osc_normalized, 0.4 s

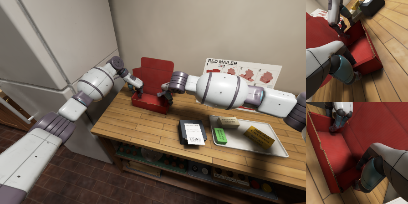R 752 -117 60, 6 -15 -99, 97 24 2, 22, tips 16 26 152, 23 83 153, 9 54 85. L 835 89 41, 12 -3 -99, 19 98 -1, 0, tips 21 -44 153, 25 -68 152, 9 -57 75. Base. Head -2 44. Camera 190 -3 594, 72 -2 -70, -3 -100 0

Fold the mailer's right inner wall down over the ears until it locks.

[-0.002, -0.003, -0.012, -0.022, 0.026, 0.175, 1.00, 0.003, 0.061, -0.017, 0.001, -0.031, -0.008, 0.000, 0.006, -0.019, 0.000, 0.000, 0.000, 0.000, 0.000, 0.000, 1.00, 0.000, 0.000, 0.000, 0.000, 0.000, 0.000, 0.000, 0.000, 0.000, 0.000, 0.000, 0.000, 0.000, 0.000]
